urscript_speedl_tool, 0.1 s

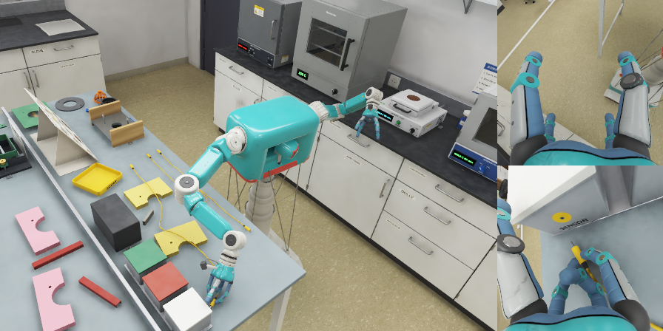R -20 1194 762, -27 71 -65, 25 70 67, 67, tips 0 -98 105, 10 0 124, 0 -17 79, -10 0 125. L 697 1025 1652, -18 62 -76, -91 -40 -11, 126, tips 0 73 123, 73 0 123, 0 -73 123, -73 0 123. Base. Camera 1214, 5 61 79, 100 -8 0

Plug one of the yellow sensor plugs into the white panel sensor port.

speedl(in_tool([-0.007, -0.030, -0.031, -0.06, 0.41, 0.43]), a=5) # right
rq_move(119) # right
set_thumb([0.000, 0.000, 0.000]) # right
set_index([0.000, 0.000, 0.000]) # right
set_middle([0.000, 0.000, 0.000]) # right
set_ring([0.000, 0.000, 0.000]) # right
speedl(in_tool([0.000, 0.000, 0.000, 0.00, 0.00, 0.00]), a=5) # left
rq_move(0) # left
set_thumb([0.000, 0.000, 0.000]) # left
set_index([0.000, 0.000, 0.000]) # left
set_middle([0.000, 0.000, 0.000]) # left
set_ring([0.000, 0.000, 0.000]) # left
set_base([0.000, 0.000, 0.00])
